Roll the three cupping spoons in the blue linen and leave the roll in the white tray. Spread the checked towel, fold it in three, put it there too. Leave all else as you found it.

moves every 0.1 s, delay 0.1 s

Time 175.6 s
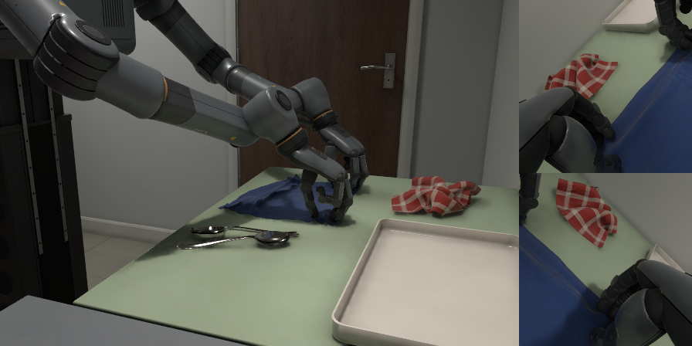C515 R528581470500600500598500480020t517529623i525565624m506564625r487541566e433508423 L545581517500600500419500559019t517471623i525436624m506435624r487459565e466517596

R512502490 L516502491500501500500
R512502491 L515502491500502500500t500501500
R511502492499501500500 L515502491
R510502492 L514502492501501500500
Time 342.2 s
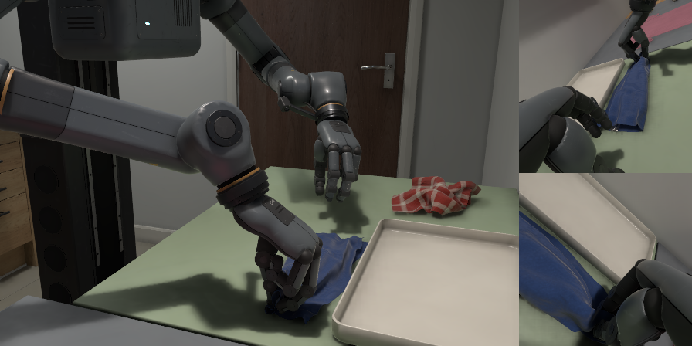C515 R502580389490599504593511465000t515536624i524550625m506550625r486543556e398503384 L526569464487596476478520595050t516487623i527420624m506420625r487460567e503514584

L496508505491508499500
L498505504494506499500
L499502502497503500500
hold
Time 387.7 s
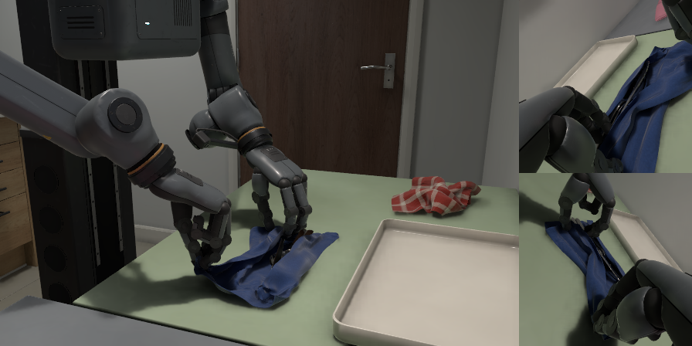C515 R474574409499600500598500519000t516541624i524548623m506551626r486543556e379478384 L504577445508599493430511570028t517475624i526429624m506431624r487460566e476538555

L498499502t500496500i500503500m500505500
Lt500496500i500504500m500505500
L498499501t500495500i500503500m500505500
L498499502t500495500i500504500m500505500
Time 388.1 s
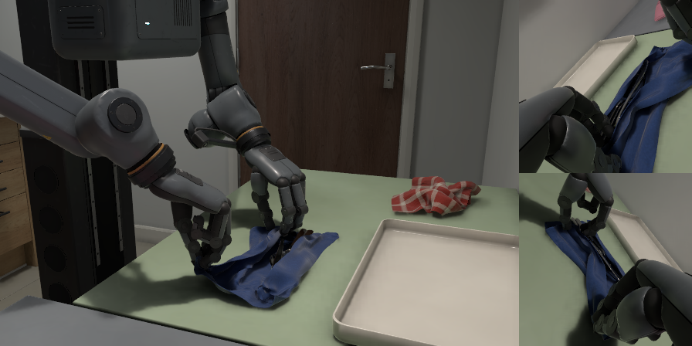C515 R474574409499600500598500519000t516541624i524548623m506551626r486543556e379478384 L503577445508599493430511570018t517470624i525433624m506437625r487460566e476538556

L498499502t500495500i500503500m500505500
L498499502t500495500i500504500m500505500
L498499502t500495500i500504500m500505500
L499499502t500495500m500505500
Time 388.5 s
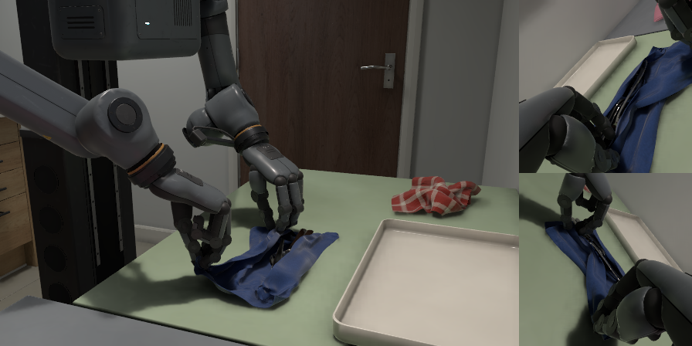C515 R474574409499600500598500519000t516541624i524548623m506551626r486543556e379478384 L502577446508599493430511570007t517464624i525437624m506443625r487460566e475538557

L499499501t500495500i500504500m500505500
L499499501t500495500i500504501m500505500
Lt500495500m500505500
Lt500494500i500505500m500505500
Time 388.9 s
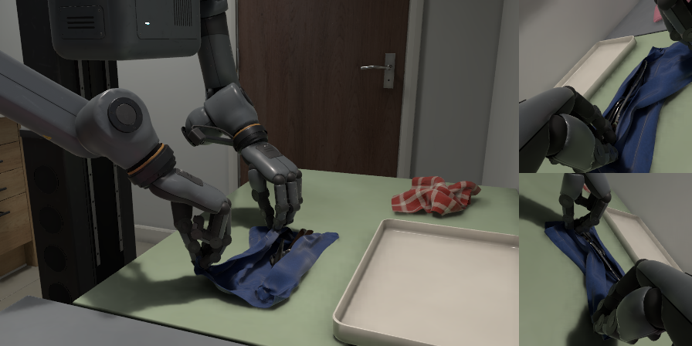C515 R474574409499600500598500519000t516541624i524548623m506551626r486543556e379478384 L502576447508599493430511570000t517459624i525442625m506449625r487460566e475538557

Li499507499
Li499507499
Li499506500
Li499506499
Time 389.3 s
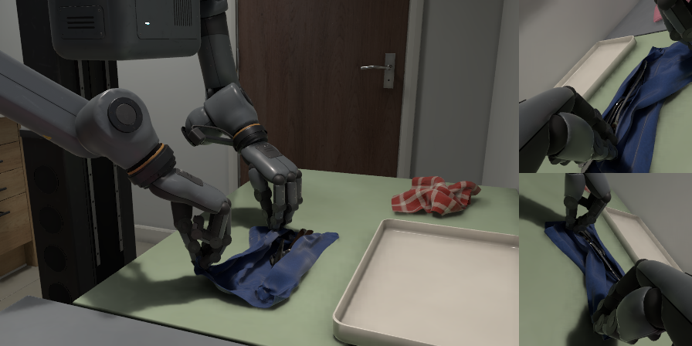C515 R474574409499600500598500519000t516541624i524548623m506551626r486543556e379478384 L502576447508599493430511570000t517458625i524446625m506450626r487460566e475538557

Lt500493498i500503499m500504498
L500499500t501487496i500505498m500506497r500499499
L498496501t502482494i499507497m500508496r500500497
L496493502t502482494
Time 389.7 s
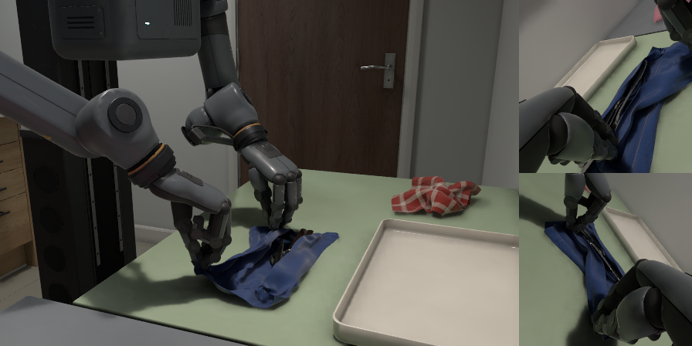C515 R474574409499600500598500519000t516541624i524548623m506551626r486543556e379478384 L501576447508599493430511570000t517457625i524447625m506451626r487460565e475538557

L495492502r500500497
L495491502t502483494m500508496r500500497
L495491502r500500497
L495493502r500500497
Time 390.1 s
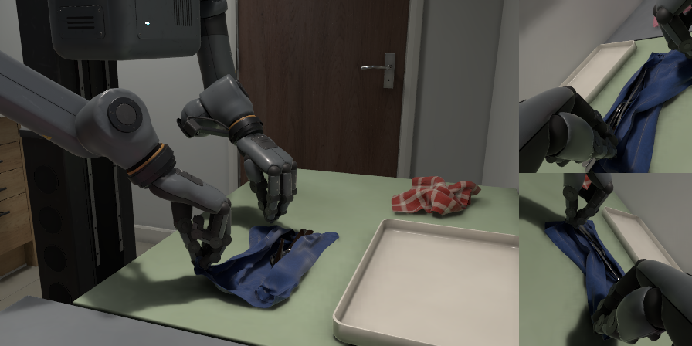C515 R474574409499600500598500519000t516541624i524548623m506551626r486543556e379478384 L499572448508599493430511570000t517456624i524447625m506451626r487460561e474539558

L497496501t500502499i500502499m500498499r500499498e502500501
Lr500499502
Lt500501499m500498499r500500504
Lt500499499r500500505
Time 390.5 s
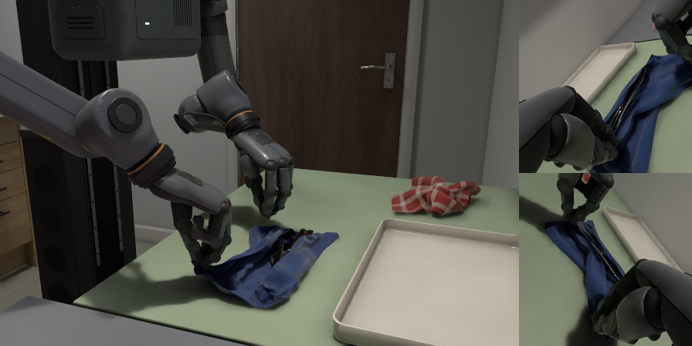C515 R474574409499600500598500519000t516541624i524548623m506551626r486543556e379478384 L498571448508599493430511570000t517459624i524447625m506449625r487459562e474539558

Lt501496499i500502499m500501499
Lr500500501
Lt501495498i500502499
Lt500496499r500500499
hold
Lt501495499i500503500r500500498
Lt501496499
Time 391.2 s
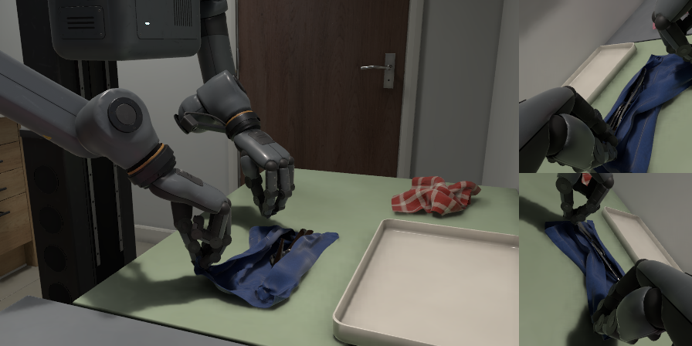C515 R474574409499600500598500519000t516541624i524548623m506551626r486543556e379478384 L499571448508599493430511570000t516458624i524447625m506449624r487459564e474539558

Li500503499r500500499
Lt500498499i500502499m500501500r500500501
Lr500500502
Lt500497499
Lt501496499i500502499
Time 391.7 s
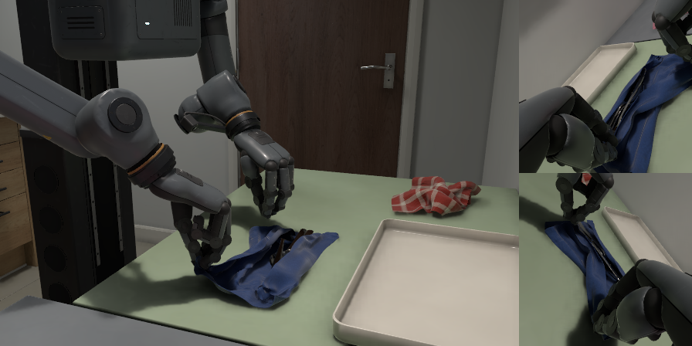C515 R474574409499600500598500519000t516541624i524548623m506551626r486543556e379478384 L498571448508599493430511570000t517458624i524447625m506450625r487459565e474539558

hold
hold
hold
hold
hold
Lr500500499
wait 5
L502499499502499502500t500497499m500500499
L504499497505499505500t500503500i500497500m500495500r500500501
L507499495508499509500t500513500i501488501m500486500r500500502
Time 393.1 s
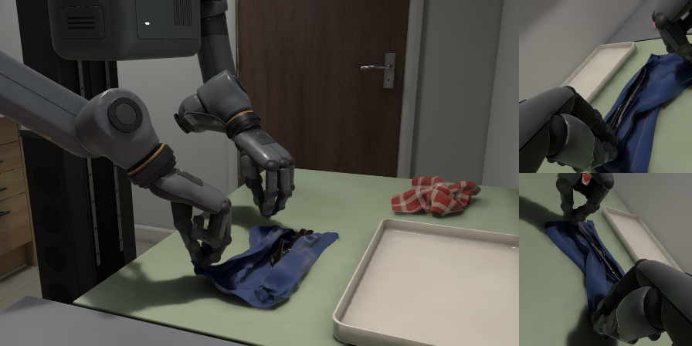C515 R474574409499600500598500519000t516541624i524548623m506551626r486543556e379478384 L499571448506600495429507570000t517458624i524447625m506449624r487459564e475539555

L509498494510498511500t500519500i501485501m500484501r500500503e517498475
L509497493511498512500i501485500m500484500e527494473
L509497493511499513500e529491473
L510498493511499513500e527490473
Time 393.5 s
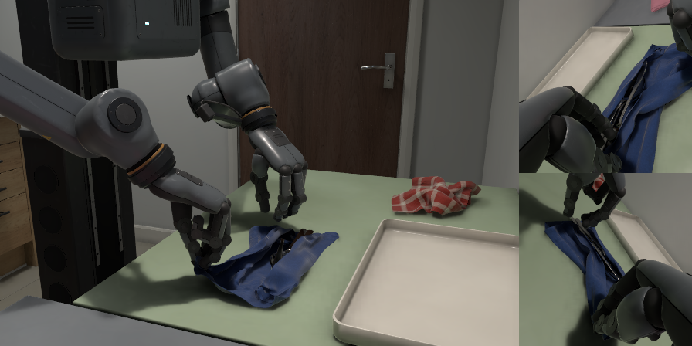C515 R474574409500600500598500519000t516541624i524548623m506551626r486543556e379478384 L502570446491599508428488568024t517474624i525433626m506434625r487459566e481538547

L510498493511498513500e526488473
L509498493511498512500e525486474
L508498494511499512500e523485477
L507498495508499509500e518487482
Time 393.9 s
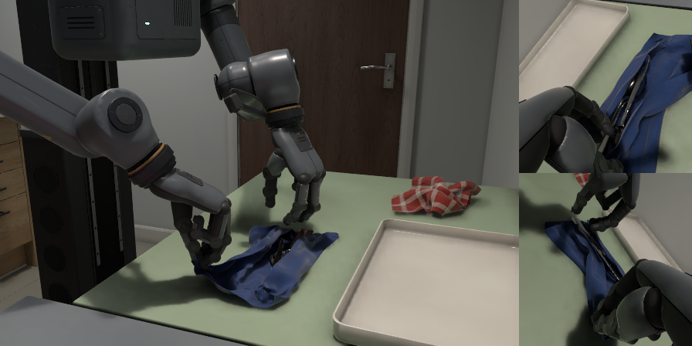C515 R474574409499600500598500519000t516541624i524548623m506551626r486543556e379478384 L506569443470592527431460561032t516477624i526429625m506429624r487459567e495531533

L505499497505499506500e512490488
L502499499503499503500e506495494
hold
L500500500
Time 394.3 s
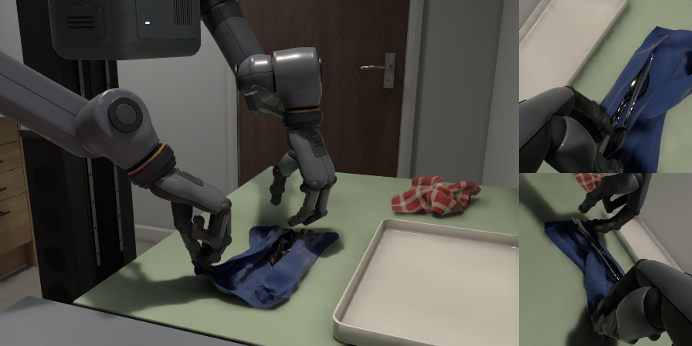C515 R474575409499600500598500519000t516541624i524548623m506551626r486543556e379478384 L507568442462587533434450556032t516477624i526429625m506429624r487459567e498528529

hold
R500499500
R503493499500498500500 L500499498e504498500
R505487498500497500500 L500498496500501500500e508495498
R507483497500497500500 L501498495500502500500e509493497
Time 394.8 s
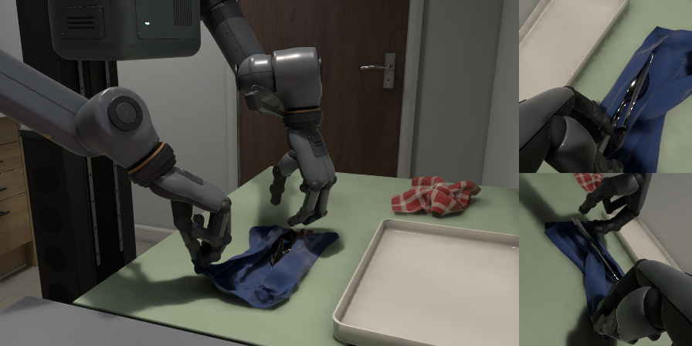C515 R475572408500600500598500521000t516541624i524548623m506551626r486543556e381474383 L507568441463587533434450557032t516477624i526429625m506429624r487459567e500527529

R507482497500496500500 L502498495e509493497
R507481496500496500500 L502497494500501500500e509493496
R507482496500497500500m500478486 L501497494500501500500e508493496
R506483497500497500500 L501497495500501500500e508493497
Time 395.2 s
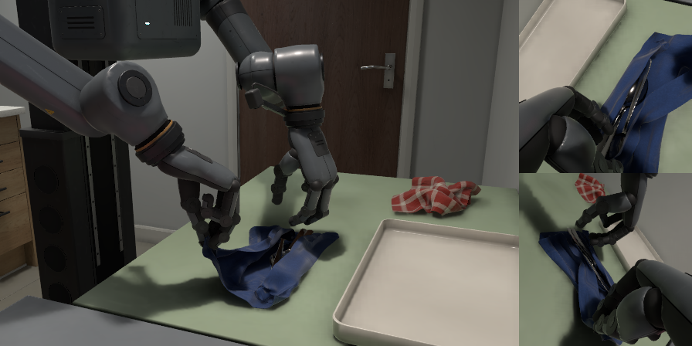C515 R478564407500600500597500526000t516541624i524548623m506551626r486543556e386463379 L508567439463587534436450558032t516477624i526429625m506429624r487459567e504524527

R505485498500497500500 L501498496500501500500e508494498
R503492499500498500500 Le505496499
hold
hold
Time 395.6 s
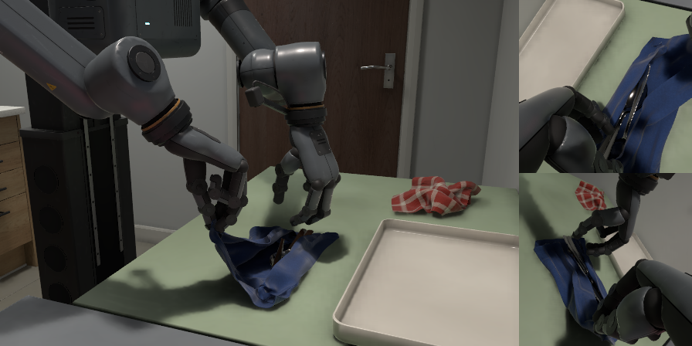C515 R480560406500600500596500529000t516541624i524548623m506551626r486543556e390456379 L508567437464587534436450559032t516477624i526429625m506429624r487459567e506522526

hold
R500497496
R500495493500499500500
R499495491500498500500
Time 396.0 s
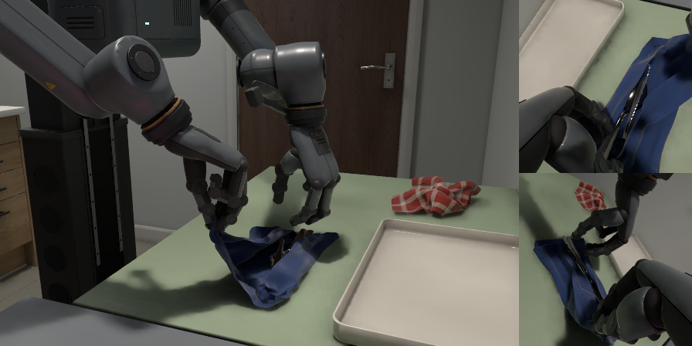C515 R480559404500600500596500529000t516541624i524548623m506551626r486543556e391453379 L508567437464587534436450559032t516477624i526429625m506429624r487459567e506522526

R500495491500498500500
R501495493e501493502
R501495494500499500500e495498502
hold
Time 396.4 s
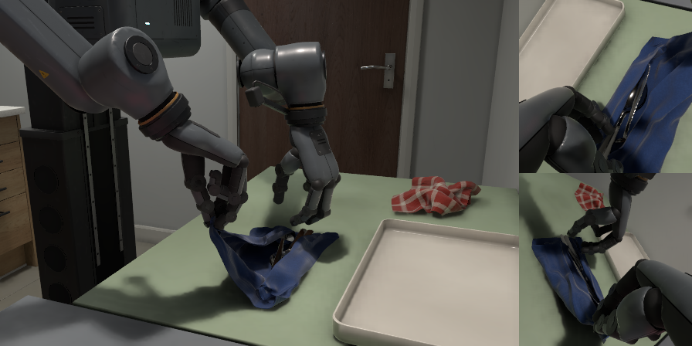C515 R480557401500600500595500532000t516541624i524548623m506551626r486543556e392450380 L508567437464587534436450559032t516477624i526429625m506429624r487459567e506522526

R499498499
hold
hold
hold
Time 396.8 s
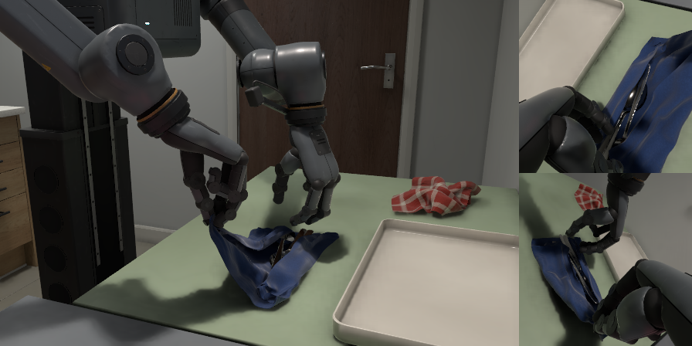C515 R480556400500600500595500532000t516541624i524548623m506551626r486543556e391450380 L508567437464587534436450559032t516477624i526429625m506429624r487459567e506522526

L502503502501498502500
L504507503503496504500e505496499
L505511504505495506500e509491497
L506512504505494507500e510490497
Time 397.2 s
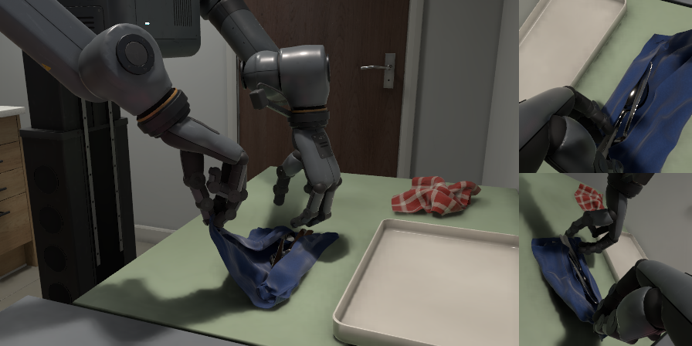C515 R480556400500600500595500532000t516541624i524548623m506551626r486543556e391450380 L509568438460585535436447556032t516477624i526429625m506429624r487459567e507521526

L503511504504495505500e508493498
L499509504502497503500e505497500
L497507503
L495505503
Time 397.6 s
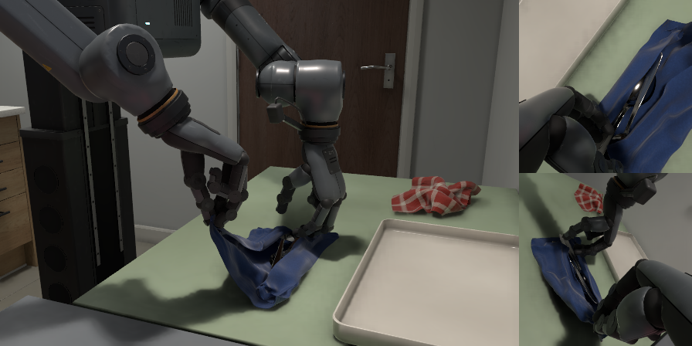C515 R480556400500600500595500532000t516541624i524548623m506551626r486543556e391450380 L509573440451579537437439548032t516477624i526429625m506429624r487459567e510519525

L493503503e501500503
L493501503e504498503
L493500503e505497503
L492499503e504497503
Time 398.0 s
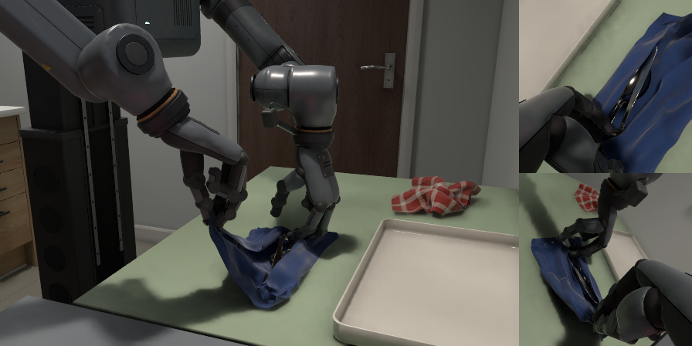C515 R480556400500600500595500532000t516541624i524548623m506551626r486543556e391450380 L506574441451579537437439548032t516477624i526429625m506429624r487459567e511518527

L493499503e502499503
L493499503
L493498503
L494498503
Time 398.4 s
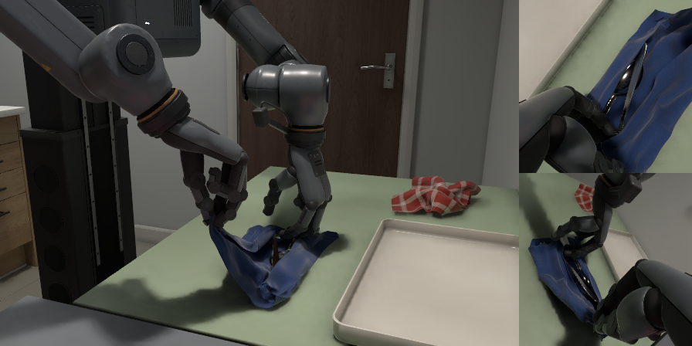C515 R480556400500600500595500532000t516541624i524548623m506551626r486543556e391450380 L503574442451579537437439548032t516477624i526429625m506429624r487459567e511518528

hold
hold
hold
hold
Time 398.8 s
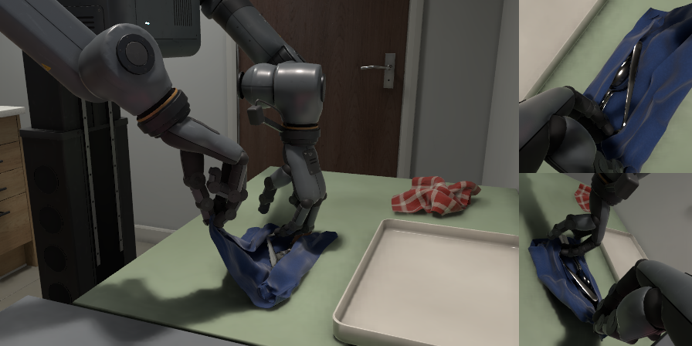C515 R480556400500600500595500532000t516541624i524548623m506551626r486543556e391450380 L502574443451579537437439548032t516477624i526429625m506429624r487459567e511519529

hold
L499500500499500497500
L498500501496500494500
L498501502493500491500
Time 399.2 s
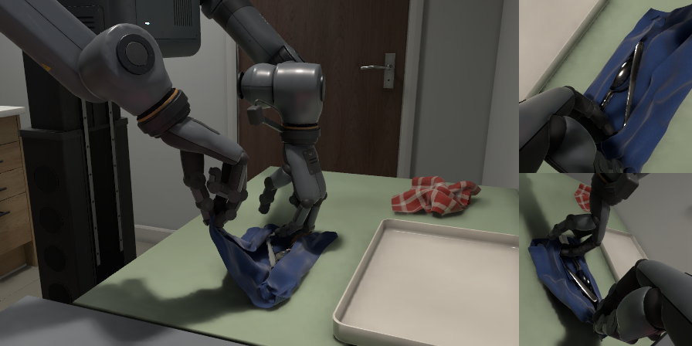C515 R480556400500600500595500532000t516541624i524548623m506551626r486543556e391450380 L502573443454581535435442549032t516477624i526429625m506429624r487459567e511519530

L497501503491499488500
L496502503490499486500
L496502502490500486500
L497502502490500487500
